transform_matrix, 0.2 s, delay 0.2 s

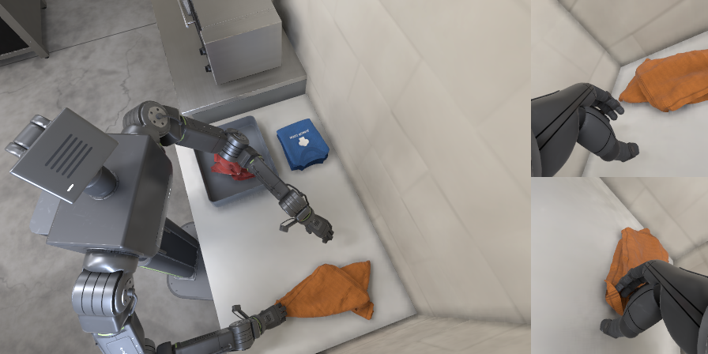R 418 -244 23, 6 4 -100, 86 50 7, 43, tips 13 11 104, 18 67 105, 4 67 105, -11 67 102, -23 68 92. L 569 15 151, 9 -5 -99, -88 46 -10, 44, tips 13 -11 104, 18 -68 105, 3 -67 105, -11 -68 102, -23 -70 92. Base. Camera 450 -215 1208, -7 39 -92, 100 6 -5
right matrix: -0.500 0.864 0.064 0.418 0.866 0.498 0.038 -0.244 0.001 0.074 -0.997 0.023; gripper: 0.043; thumb: 0.013 0.011 0.104; index: 0.018 0.067 0.105; middle: 0.004 0.067 0.105; ring: -0.011 0.067 0.102; little: -0.023 0.068 0.092
left matrix: -0.466 -0.880 0.090 0.569 -0.885 0.464 -0.048 0.015 0.000 -0.102 -0.995 0.151; gripper: 0.044; thumb: 0.013 -0.011 0.104; index: 0.018 -0.068 0.105; middle: 0.003 -0.067 0.105; ring: -0.011 -0.068 0.102; little: -0.023 -0.070 0.092
base: 0.000 0.000 0.000

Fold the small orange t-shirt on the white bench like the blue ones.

right matrix: -0.500 0.864 0.063 0.427 0.866 0.499 0.038 -0.239 0.001 0.074 -0.997 0.055; thumb: 0.012 0.011 0.105; index: 0.018 0.068 0.106; middle: 0.003 0.068 0.105; ring: -0.011 0.067 0.103; little: -0.023 0.069 0.092
left matrix: -0.466 -0.880 0.090 0.568 -0.885 0.464 -0.048 0.015 0.000 -0.102 -0.995 0.151; thumb: 0.012 -0.010 0.104; index: 0.018 -0.068 0.106
